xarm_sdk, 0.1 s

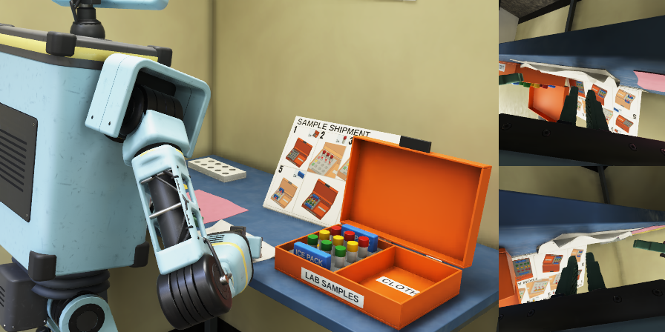R 320 -159 44, 71 60 -38, -65 76 -1, 14. L 326 35 43, 73 -58 -38, 62 78 1, 14. Base. Camera -541 -1171 636, 63 73 -28, 76 -65 2
right.set_servo_cartesian([319.9, -159.0, 44.0, -178.6, 67.9, -138.0])
right.set_gripper_position(111)
left.set_servo_cartesian([325.8, 34.8, 42.9, 179.0, 67.9, 140.5])
left.set_gripper_position(105)
base.move(0.0, 0.0, 0.0)

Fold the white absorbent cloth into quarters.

right.set_servo_cartesian([309.7, -167.6, 52.0, -178.5, 67.9, -137.9])
left.set_servo_cartesian([315.4, 42.6, 50.8, 178.9, 67.9, 140.3])
base.move(0.1, -0.2, 0.0)
